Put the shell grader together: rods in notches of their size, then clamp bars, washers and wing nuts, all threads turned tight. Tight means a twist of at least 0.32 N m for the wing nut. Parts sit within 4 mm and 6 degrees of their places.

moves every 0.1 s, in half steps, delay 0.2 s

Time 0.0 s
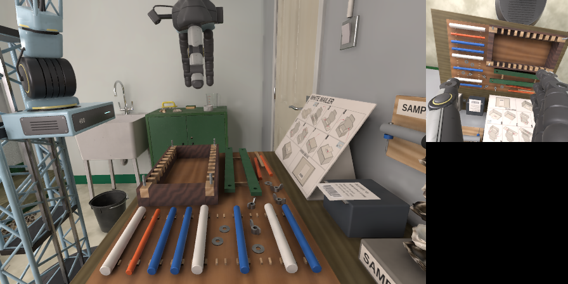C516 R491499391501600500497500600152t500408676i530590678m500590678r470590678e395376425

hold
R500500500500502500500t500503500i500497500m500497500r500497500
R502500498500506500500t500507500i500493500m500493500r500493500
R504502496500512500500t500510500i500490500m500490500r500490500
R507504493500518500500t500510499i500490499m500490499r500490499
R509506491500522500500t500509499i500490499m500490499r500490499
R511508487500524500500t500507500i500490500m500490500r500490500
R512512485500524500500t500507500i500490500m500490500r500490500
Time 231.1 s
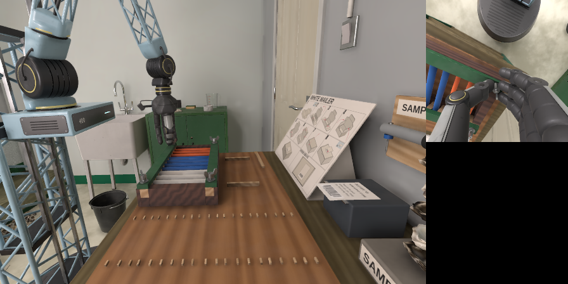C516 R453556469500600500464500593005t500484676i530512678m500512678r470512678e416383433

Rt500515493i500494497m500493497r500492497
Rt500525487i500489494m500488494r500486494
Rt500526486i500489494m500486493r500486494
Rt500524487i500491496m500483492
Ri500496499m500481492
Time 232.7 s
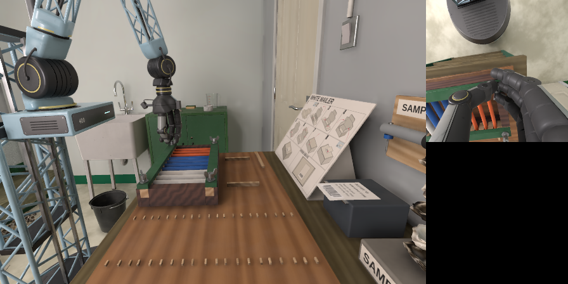C516 R453556472500600500535499594000t500490674i530496672m500511678r470506676e415381443

R513498509498604500500
R515498506498604500500
R517498504500604498500
R516498500500604498500i500499500m500478490r500491496
R516498498500604500500
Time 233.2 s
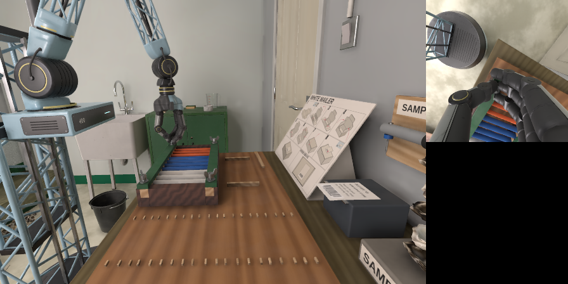C516 R456556474500600500595500530000t500490674i530496672m500511678r470506676e415381453

R516498496498604500500
R515498492498604500500
R513498491500604500500
R511498489500604500500
R509498489500602500500
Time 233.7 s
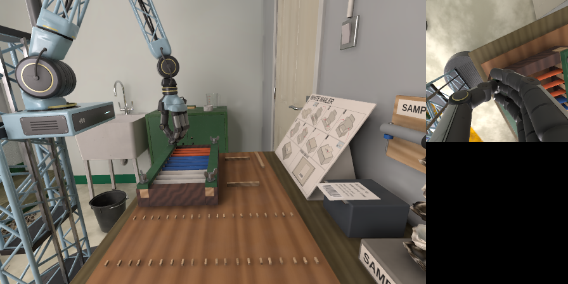C516 R459556473501600500582500442000t500490674i530495672m500511678r470506677e414381462

R507498489498594500500
R505498489498584500500
R503498492500574500500e496500517
R501498492500568500500t500522489r500488495e495500511
R501498492500554500500e495500513
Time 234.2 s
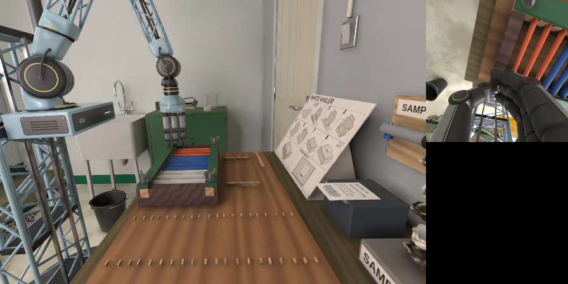C516 R460556471501600500514500401000t500490674i530495672m500511678r470507677e413381469

R502498496500540500500e495500513
R502498498500524500500
Rt500522488m500478489r500485493
hold
hold
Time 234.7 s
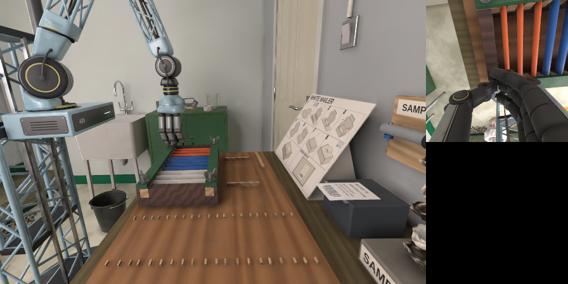C516 R460556470500600500479500402000t500490675i530495672m500511678r470509678e412382472

R502498498500514498500
R500498496500528498500
R499498494500544500500
R499498492500556500500
R497498492500562500500
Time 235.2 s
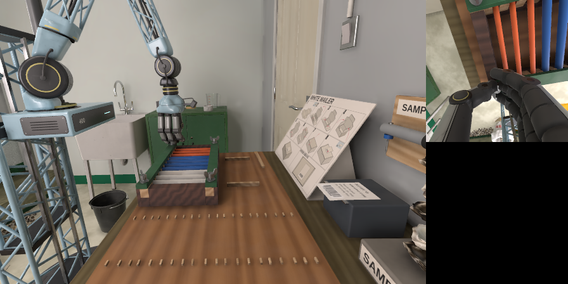C516 R460556469501600500468500405000t500490675i530495672m500511678r470509678e412382473

R495498492500564500500
R495498492500566500500r500481492
R493498493500564500500
R495498494500552498500
R496500496500538498500m500480490r500480491
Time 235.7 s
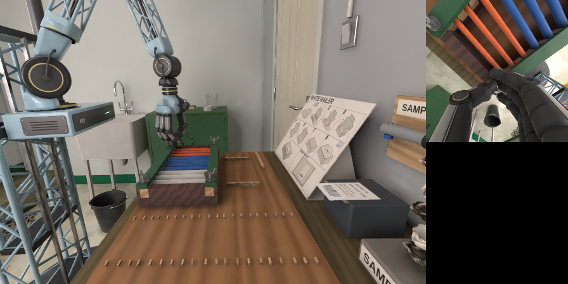C516 R459556468500600500424500435000t500489675i530495672m500510678r470512679e411382478

R498500496500522500500
hold
R498500498m500482491r500477490
hold
Rt500518491m500486494r500482493
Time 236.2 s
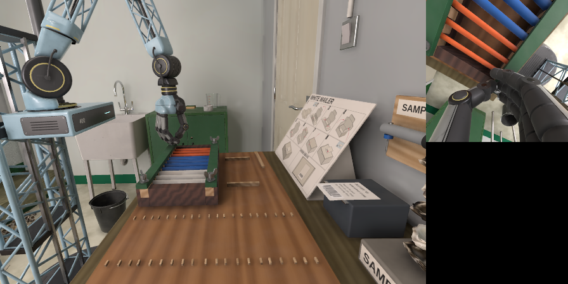C516 R459555467500600501412500452000t500488675i530495672m500509678r470514679e410382480

R498500498500502498500t500506497m500495498r500494498
R498500498500498498500t500499500m500501500r500501500
R500500498500492500500i500501500
R500500498498486500500i500502500m500501500r500501500
R500496498498484500500t500500499m500501500r500501500
R498488500500486500500t500498500i500504501m500503500r500503500
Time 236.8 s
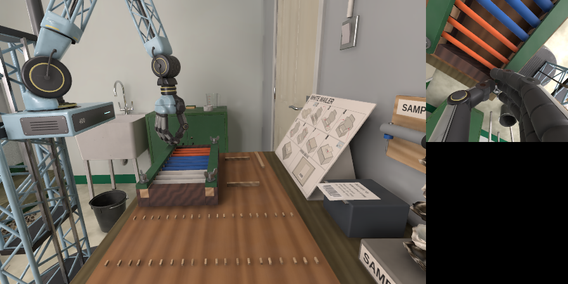C516 R459555467501600500415501448001t500485676i530495672m500510678r470515679e410382480

R500472500500486500500t500494500i500512503m500507500r500506500
R502462500500482500500t500490499i500520504m500510500r500508499
R504462502500468500500t500488500i500521504m500512500r500509499
R508470501500454500500t500488500i500520503m500512500r500510499
R512478501500440500500i500514502m500509500
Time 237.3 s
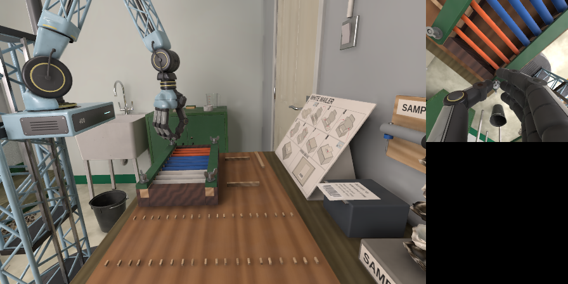C516 R459550467501600500424501436016t500478676i530511675m500518678r470521679e405380478

R512484503500432500500i500509501r500503500
R514488502500430500500r500501500
R518488502500430500500
R521490504500430500500
R521492506500430500500
